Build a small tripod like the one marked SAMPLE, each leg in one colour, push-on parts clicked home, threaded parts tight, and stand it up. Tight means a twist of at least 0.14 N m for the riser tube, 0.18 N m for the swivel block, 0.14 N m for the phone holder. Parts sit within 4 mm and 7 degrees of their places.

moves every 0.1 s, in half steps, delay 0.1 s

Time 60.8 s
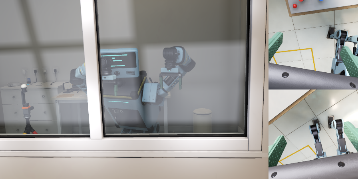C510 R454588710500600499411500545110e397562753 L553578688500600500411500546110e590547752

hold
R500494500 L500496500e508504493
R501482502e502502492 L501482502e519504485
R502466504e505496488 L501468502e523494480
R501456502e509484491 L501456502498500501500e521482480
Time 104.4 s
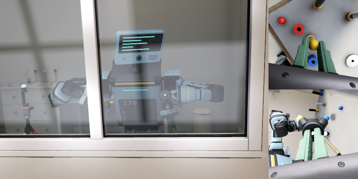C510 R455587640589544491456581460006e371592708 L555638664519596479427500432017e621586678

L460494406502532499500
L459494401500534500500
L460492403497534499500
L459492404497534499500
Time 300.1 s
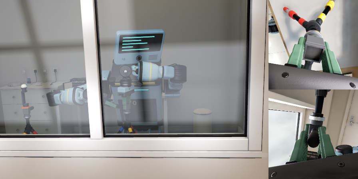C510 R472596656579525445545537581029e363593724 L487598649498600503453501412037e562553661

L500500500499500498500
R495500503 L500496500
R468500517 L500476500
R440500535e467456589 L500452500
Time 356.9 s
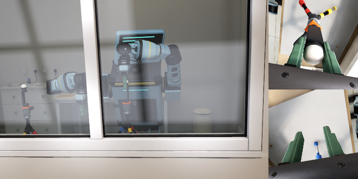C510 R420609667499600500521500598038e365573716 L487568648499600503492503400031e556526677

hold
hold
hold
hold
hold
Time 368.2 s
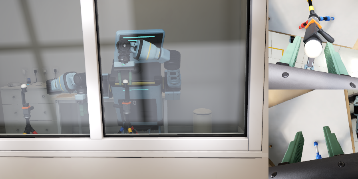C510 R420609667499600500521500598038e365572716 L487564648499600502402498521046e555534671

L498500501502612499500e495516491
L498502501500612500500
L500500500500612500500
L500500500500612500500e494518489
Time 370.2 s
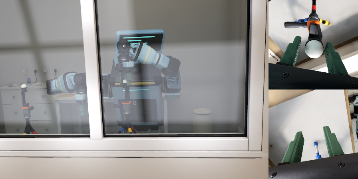C510 R420609667499600500521500598038e365573716 L487564648499600502566502425046e552543666

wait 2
L502502499
L504500500500500500497e506490503
L504500500500500500496
L502500499500500500497
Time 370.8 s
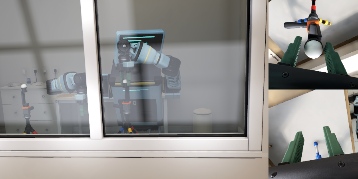C510 R420609667499600500521500598038e365573716 L487564648499600502566503425043e553542667

hold
L499500498500500500497
hold
L501500502500500500497
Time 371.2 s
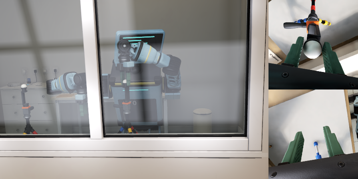C510 R420609667499600500521500598038e365573716 L487564648499600502566503425037e554541667

hold
L500500500500500500497
hold
L500500500500500500497
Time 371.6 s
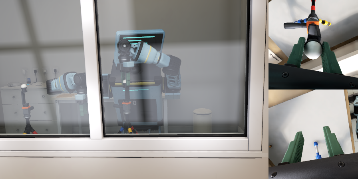C510 R420609667499600500521500598038e365573716 L487564648499600502566503425031e554541667

hold
L500500500500498500500
L500500500500484500500
L500500500500466500500e505480509
L502500499500436500500e509470516
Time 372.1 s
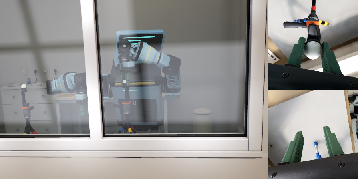C510 R420609667499600500521500598038e365573716 L487564648499600502572502430031e554541667

L502500499500410500500
L501500497500396500500e504480511
L499500498499394498500
L500500500499394498500e503478514
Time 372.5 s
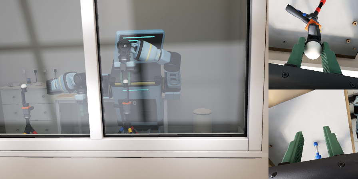C510 R420609667499600500521500598038e365573716 L487564648499600503599502489031e555536670

L500502500500396500500
L502500499499394498500
L502502499499394498500
L502502499499396498500
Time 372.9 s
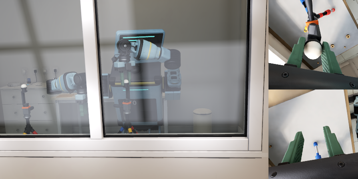C510 R420609667499600500521500598038e365572716 L487564648499600502578499562031e556533672

L502502499500396500500e501480515
L502502499500394500500
L502502499499394498500e499478519
L502502499499394498500
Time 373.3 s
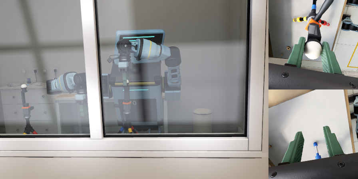C510 R420609667499600500521500598038e365573716 L487564648498600503513498599031e556529675

L500502500497394499500
L500502500498396501500e501498502
L500502500500396500500
L502502499500394500500e501502497
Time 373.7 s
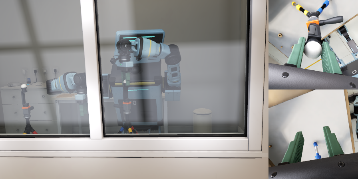C510 R420609667499600500521500598038e365573716 L487564648498600502439497580031e556526677

L500502500499394498500
L500502500499394498500e501504497
L500502500497394499500
L502502499497396499500e502500499
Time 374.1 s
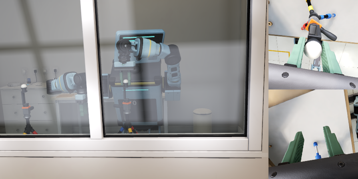C510 R420609667499600500521500598038e365573716 L487564648499600503401498513031e556526677

L503502501500396500500
L501502502500394500500e500500500
L500502500499394498500e499504498
L500502500499396498500
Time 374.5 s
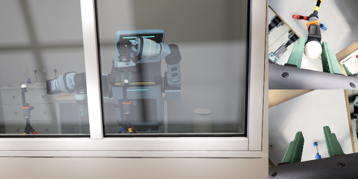C510 R420609667499600500521500598038e365573716 L487564648499600502420500440031e556526678

L500502500500394500500
L500502500498394501500
L500502500497402499500
L500502500500438500500
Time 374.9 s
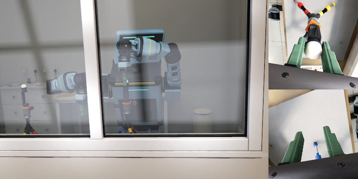C510 R420609667499600500521500598038e365573716 L487564648499600502484502401031e556524679

L499502498500476500500
L501502497
hold
L502502499500502500515
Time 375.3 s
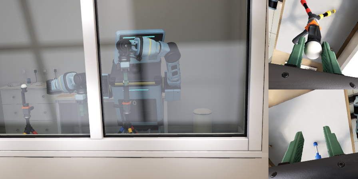C510 R420609667499600500521500598038e365573716 L487564648499600502504503400031e555523680

hold
hold
hold
L498498501498508501500
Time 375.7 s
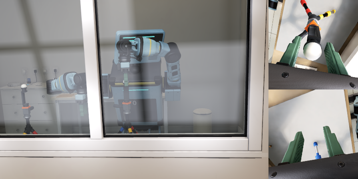C510 R420609667499600500521500598038e365573716 L487564648499600503503503400046e555523680

L498498501500544500500e504520482
L498500501500584500500
L499502498500602500500
L500500500500606500500e501522481
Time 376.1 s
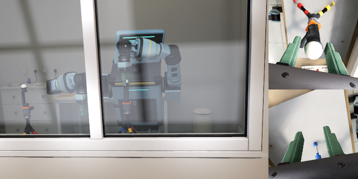C510 R420609667499600500521500598038e365573716 L487564648499600502463501407046e556526677

L500500500502606499500
L500500500502608499500e497518486
L497500499502606499500
L498500501500606500500e499514489
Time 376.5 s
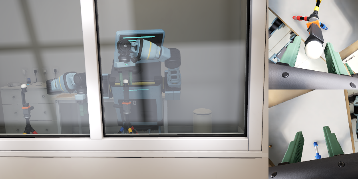C510 R420609667499600500521500598038e365573716 L487564648499600502408500461046e556531673

L500502500501606502500e500510491
L500500500500608500500
L500500500502608499500
L498500501502606499500e495516491
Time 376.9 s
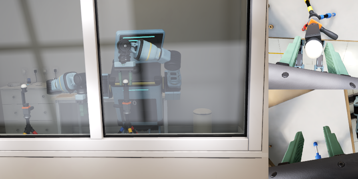C510 R420609667499600500521500598038e365573716 L487564648499600502408498538046e556534671

L500500500500606500500
L501498502500606500500
L500500500500606500500
L498500501500606500500e497510495
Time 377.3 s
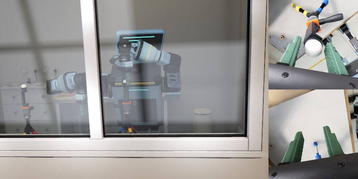C510 R420609667499600500521500598038e365573716 L487564648499600502462497592046e555538669

L498502501500608500500e499502498
L500500500500608500500e501496502
L502500499500606500500e501496502
L502498499500606500500
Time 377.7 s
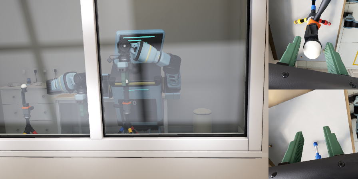C510 R420609667499600500521500598038e365573716 L487564648499600502539499592046e554540668

L500500500500606500500e501496502
L498502501500608500500
L500500500500606500500e500500500
L500500500502606499500e499496503
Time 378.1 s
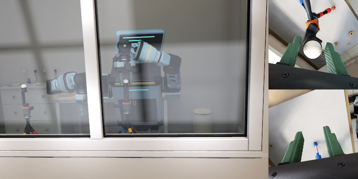C510 R420609667499600500521500598038e365573716 L487564648498600502593501537046e555540668

L500498500500606500500
L498500501500608500500e498498501
L500502500500608500500e502494504
L502498499500600500500
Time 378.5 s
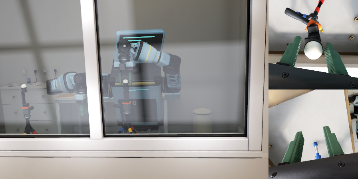C510 R420609667499600500521500598038e365573716 L487564648499600502592502460046e554540668

L500500500500568500500
L499502498500532500500
L500500500500510500500
hold
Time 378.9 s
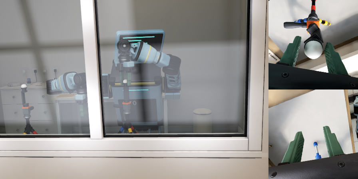C510 R420609667499600500521500598038e365573716 L487564648499600502567502426046e554541667

L500500500500500500500
hold
L500500500500500500497
L500500500500500500496
L500500500500500500497
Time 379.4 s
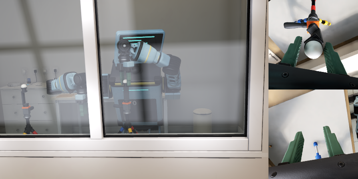C510 R420609667499600500521500598038e365573716 L487564648499600502567502426042e554541667

hold
L500500500500500500497
hold
L500500500500500500497
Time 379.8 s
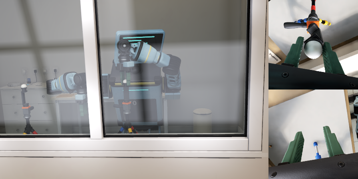C510 R420609667499600500521500598038e365573716 L487564648499600502567502426037e554541667

hold
L500500500500500500497
hold
L500500500500500500497
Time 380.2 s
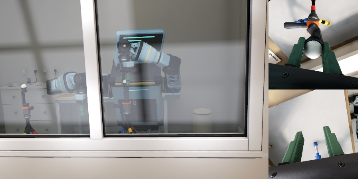C510 R420609667499600500521500598038e365573716 L487564648499600502567502426031e554541667

hold
L500500500500498500500
L500500500500484500500
L500500500500466500500e505492504
L500500500500436500500
L502500499500410500500e505482509
